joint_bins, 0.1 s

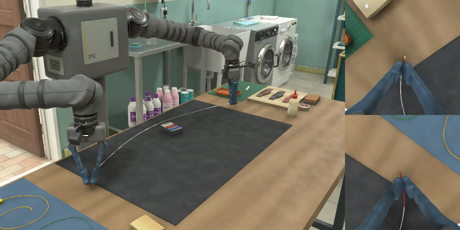R joints 57 66 -61 110 -145 112 48, 484 -393 29, 7 -7 -100, -71 -71 0, 0. L joints 46 69 -49 110 -147 113 42, 472 429 29, 7 7 -100, 70 -71 0, 0. Camera 1205 -928 582, -58 72 -38, 78 63 1

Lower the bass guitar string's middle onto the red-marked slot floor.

127 130 128 135 123 129 138 0 125 130 129 134 125 128 138 1
